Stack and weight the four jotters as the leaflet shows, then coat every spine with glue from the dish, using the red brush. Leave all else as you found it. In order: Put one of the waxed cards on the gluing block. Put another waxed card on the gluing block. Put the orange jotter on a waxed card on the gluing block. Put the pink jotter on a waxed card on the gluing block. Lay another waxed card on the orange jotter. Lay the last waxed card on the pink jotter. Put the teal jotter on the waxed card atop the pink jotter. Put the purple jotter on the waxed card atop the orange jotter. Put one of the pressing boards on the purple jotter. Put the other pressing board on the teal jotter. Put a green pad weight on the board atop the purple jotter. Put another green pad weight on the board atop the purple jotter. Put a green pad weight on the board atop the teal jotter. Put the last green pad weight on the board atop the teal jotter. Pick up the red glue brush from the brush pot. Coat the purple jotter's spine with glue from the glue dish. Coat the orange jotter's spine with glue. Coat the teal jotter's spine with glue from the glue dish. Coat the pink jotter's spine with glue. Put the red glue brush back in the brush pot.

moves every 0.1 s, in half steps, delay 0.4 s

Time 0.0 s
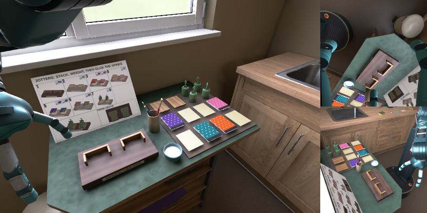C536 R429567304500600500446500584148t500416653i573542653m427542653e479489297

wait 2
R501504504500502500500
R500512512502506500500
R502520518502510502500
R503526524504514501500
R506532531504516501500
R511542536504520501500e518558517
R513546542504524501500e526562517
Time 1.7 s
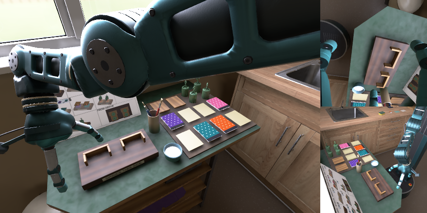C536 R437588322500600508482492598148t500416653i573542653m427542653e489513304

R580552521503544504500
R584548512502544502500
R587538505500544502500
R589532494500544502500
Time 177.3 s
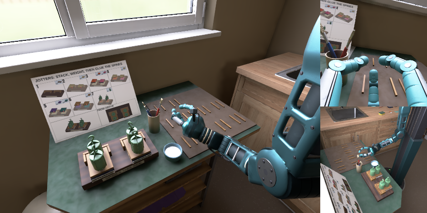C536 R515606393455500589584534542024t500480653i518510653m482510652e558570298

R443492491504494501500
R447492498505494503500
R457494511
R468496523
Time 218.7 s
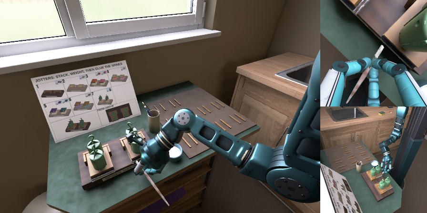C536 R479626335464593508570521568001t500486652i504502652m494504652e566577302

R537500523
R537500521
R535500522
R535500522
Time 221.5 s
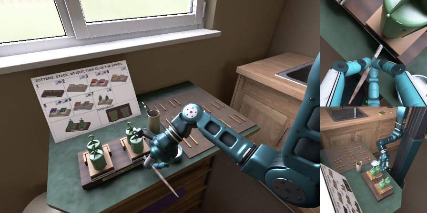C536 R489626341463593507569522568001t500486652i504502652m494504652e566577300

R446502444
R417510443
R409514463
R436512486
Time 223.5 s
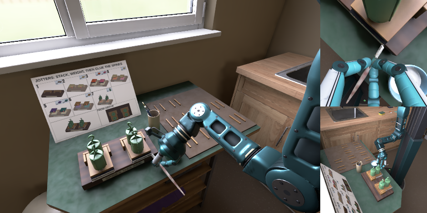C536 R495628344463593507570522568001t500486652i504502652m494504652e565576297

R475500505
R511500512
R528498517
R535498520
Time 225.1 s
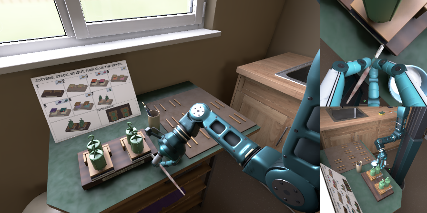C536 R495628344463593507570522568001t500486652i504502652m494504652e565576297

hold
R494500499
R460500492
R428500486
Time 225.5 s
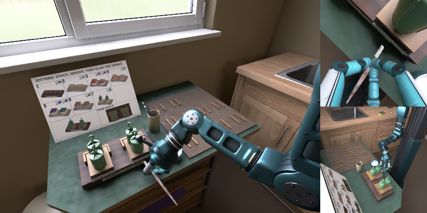C536 R488628336464593507570522568001t500486652i504502652m494504652e568576298

R439500492
R476500503
R511498512
R530498518
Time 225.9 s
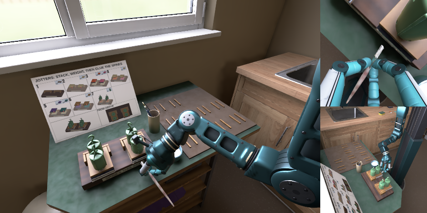C536 R483628335464593507570522568001t500486652i504502652m494504652e568576300

R539500521
R537500521
R535500520
R535500520500500500500
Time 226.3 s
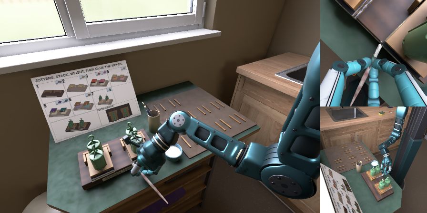C536 R479628336464593507570522568001t500486652i504502652m494504652e564577304

R535500520
R537500521
R537502521
R527502513
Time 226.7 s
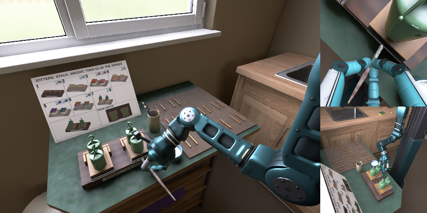C536 R487628340463593507569523568001t500486652i504502652m494504652e566577300

R487500478
R446500444
R417500443
R411500463
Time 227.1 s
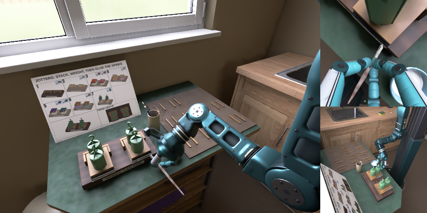C536 R494628344463593507569523568001t500486652i504502652m494504652e565576298

R436500488
R476500503
R511498512
R528498517
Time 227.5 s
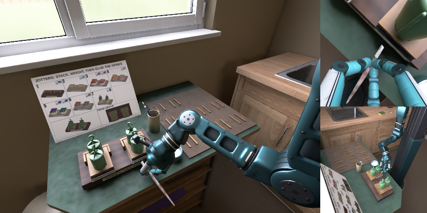C536 R483628336464593507570522568001t500486651i504502652m494504652e567576300

R535500522
R535500522
R535500522
R537502521
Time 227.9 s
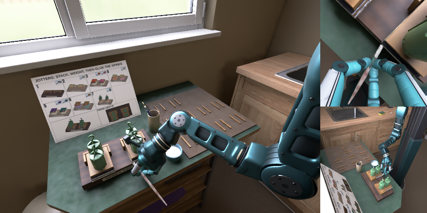C536 R480628336463593507569522568001t500486652i504502652m494504652e564577303

R537502521
R535500520
R535500520
R529500513
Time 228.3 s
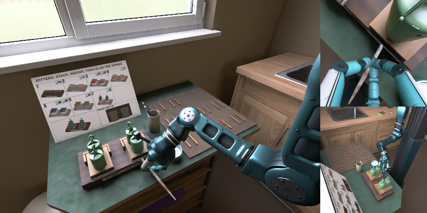C536 R487628340463593507569523568001t500486652i504502652m494504652e566577301

R497492474
R460486433
R440482412
R439482418
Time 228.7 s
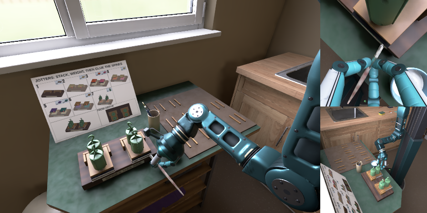C536 R494628344463593507569523568001t500486652i504502652m494504652e565576298

R459486449
R482494479
hold
hold
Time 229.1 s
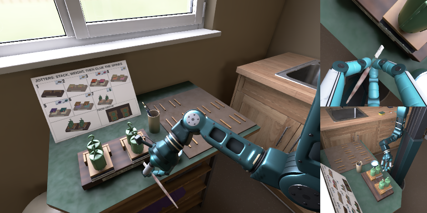C536 R487626331464593507570522568001t500486651i504502652m494504652e570576297

R500482500500500502500
R501462504503502504500
R499438516510504510500
R500420531516506517500
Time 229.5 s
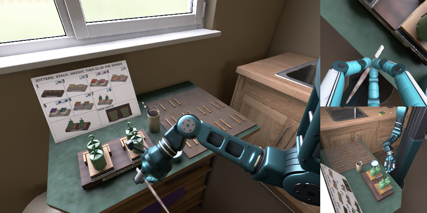C536 R483624327463593507570522568001t500486651i504502652m494504652e572576300

R499410545523506522500
R499408555525506524500
R498412562526506525500
R499416567526506527500
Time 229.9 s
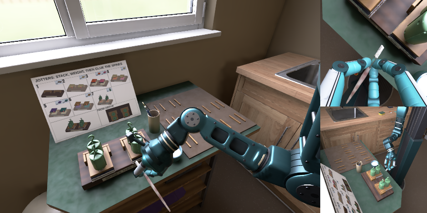C536 R483615329459590512570523568001t500486651i504502652m494504652e573575299

R500420573528508527500
R504424579528510529500
R506432582528512529500
R511438587529516531500
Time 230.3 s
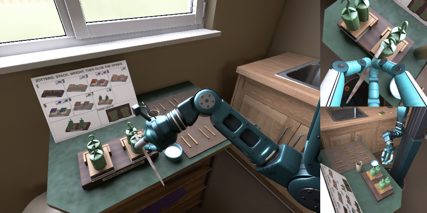C536 R482596341445578528568523569001t500486651i504502652m494504652e573575295

R516446591529518531500
R521454594529520533500
R525462595529524533500
R533470593529528535500
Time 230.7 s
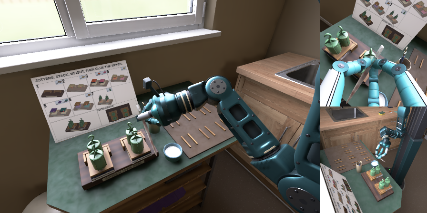C536 R483580358433558546569524569001t500486651i504502652m494504652e569575293

R542482587527530535500
R549494580525532534500
R548508568525532532500
R546522556522532530500
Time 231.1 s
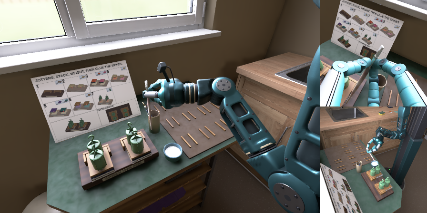C536 R487570378431531566572527563001t500486651i504502652m494504652e565576293

R534530536519526523500
R520530518513518516500
R507520507
hold
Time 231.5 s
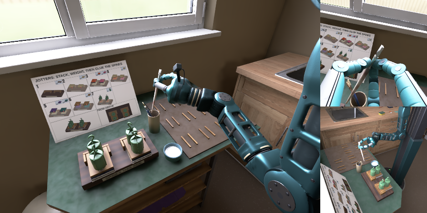C536 R497569394443502582577536552001t500486651i504502652m494504652e562576293

hold
hold
hold
R493502504504500491500
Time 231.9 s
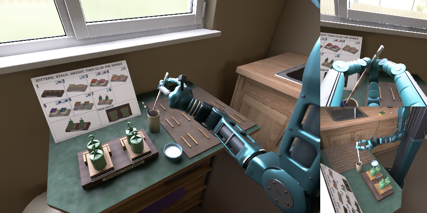C536 R501574399453490588579539547001t500486651i504502652m494504652e562576294

R485506509509500484500
R483522507507500486500
R486540503
R487554498
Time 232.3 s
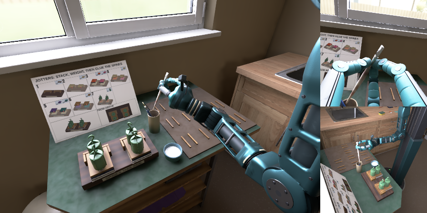C536 R501574399453491588579539547001t500486651i504502652m494504652e562576294

R489560498
R491562498
R491560496
R491558496
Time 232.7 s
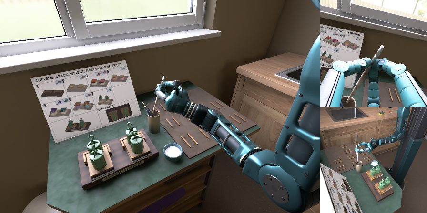C536 R498580400452491587582531548001t500486651i504502652m494504652e562577297

R491554498
R492542500
R494528499
R498520498
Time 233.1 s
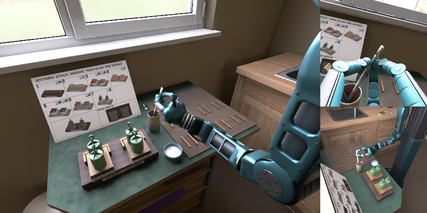C536 R496592399452490587582531548001t500486651i504502652m494504652e561577300

R498518498i479488484m522487484
R498510498t500511494i486492489m515492489
Rt500501498i502501497m500500497
R500502500t500494500i513507500m489506500
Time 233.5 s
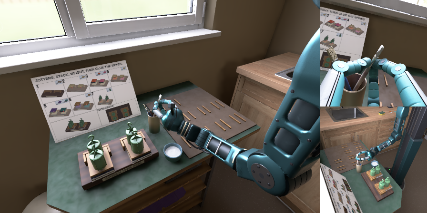C536 R494600399452490587582531548001t500486651i504502652m494504652e559577305

Rt500493501i513508501m488507501
Rt500493502i512507503
Rt500497501i506503501
hold
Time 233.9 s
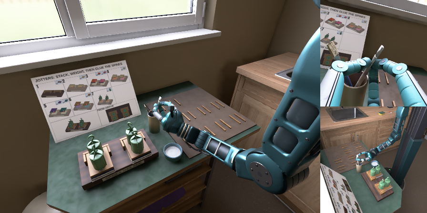C536 R494602398452491587582531548004t500485651i506503651m493504651e559577306

Rt500501500
hold
hold
R507500486
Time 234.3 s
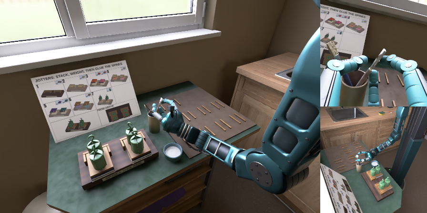C536 R494602398452491587582531548026t500478653i518511652m482511652e559577306

R515502473t500497500i503502500m498501500
R523504463t500491500i507504500m493504500
R531504463t500486500i512507500m488507500
R549502468t500483500i515508501m485509500
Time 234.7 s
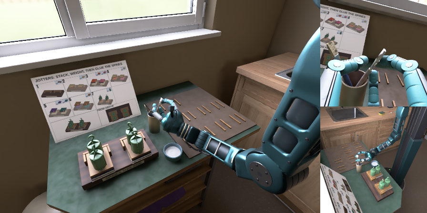C536 R494602398452491587582531548026t500479653i519511652m481511652e559577306

R567498476t500483500i516509501m484509500
R580498484i511506500
R583498487
R567498491
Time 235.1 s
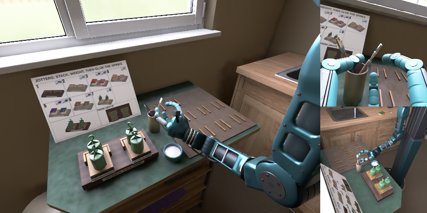C536 R500603391452491587582531548046t500468653i527515652m473515652e561577299

R545498493
R524498497
hold
hold
